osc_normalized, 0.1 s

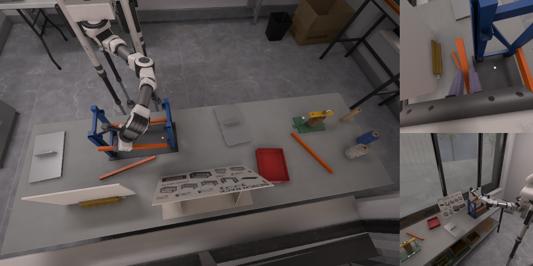R 879 46 210, -1 -61 -79, -100 1 0, 12. Base. Camera 1233 310 981, -42 13 -90, 20 98 5

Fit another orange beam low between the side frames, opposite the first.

[-0.011, 0.012, -0.025, -0.011, -0.001, -0.004, 1.00, 0.000, 0.000, 0.000]
